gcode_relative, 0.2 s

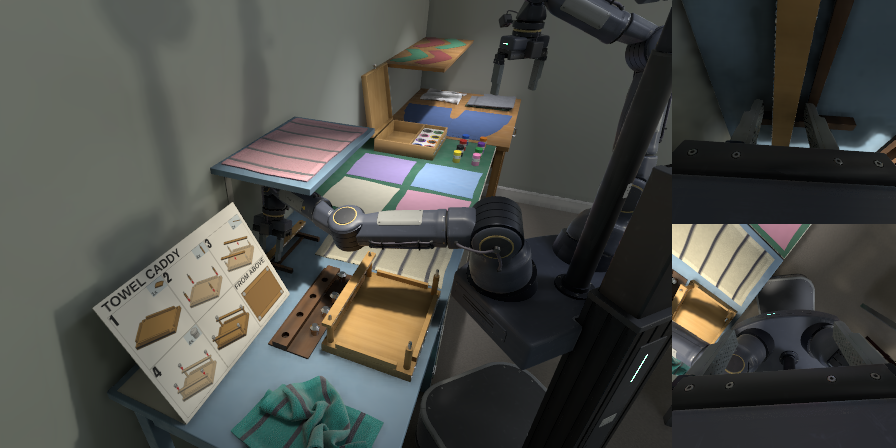R 309 -5 517, 0 0 -100, 0 -100 0, 110. L 514 619 21, -22 22 -95, -72 -69 0, 46. Base. Camera -512 814 794, 78 -32 -54, -38 -93 0

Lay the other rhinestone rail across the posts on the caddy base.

T2 G91 G1 X0.7 Y0.0 Z0.0 A-0.1 B0.1 C0.0 S5.8
